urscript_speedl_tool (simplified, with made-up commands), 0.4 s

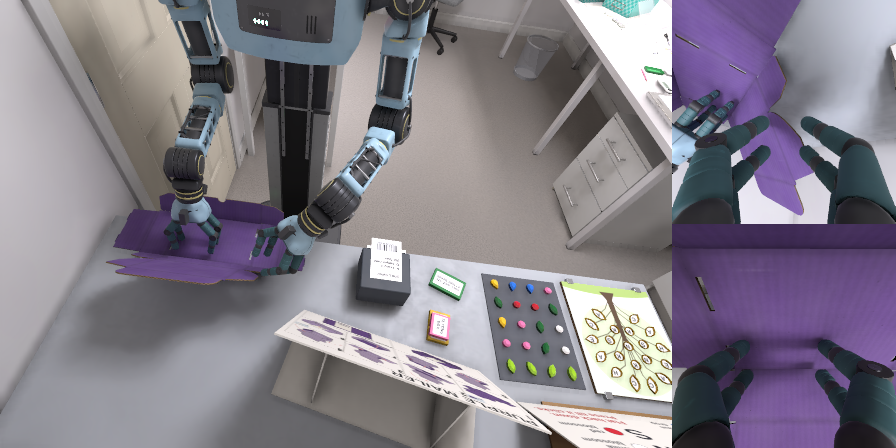R -276 778 479, -3 95 -32, 100 1 -8, 70, tips 19 -43 131, 19 43 131, -19 43 131, -19 -43 131. L -82 688 386, -63 74 -23, 48 14 -86, 32, tips 18 25 131, 19 -23 131, -19 -23 131, -19 26 131. Base. Camera 1582, 8 81 58, 99 -10 0

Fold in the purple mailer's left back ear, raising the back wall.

right: speedl(in_tool([-0.001, 0.001, 0.000, 0.00, 0.00, 0.00]), a=5)
right: rq_move(130)
right: set_thumb([0.000, 0.000, 0.000])
right: set_index([0.000, 0.000, 0.000])
right: set_middle([0.000, 0.000, 0.000])
right: set_ring([0.000, 0.000, 0.000])
left: speedl(in_tool([0.074, 0.080, 0.016, -0.22, 0.55, -0.28]), a=5)
left: rq_move(141)
left: set_thumb([0.000, 0.010, 0.000])
left: set_index([0.000, -0.010, 0.000])
left: set_middle([0.000, -0.010, 0.000])
left: set_ring([0.000, 0.009, 0.000])
set_base([0.000, 0.000, 0.000])
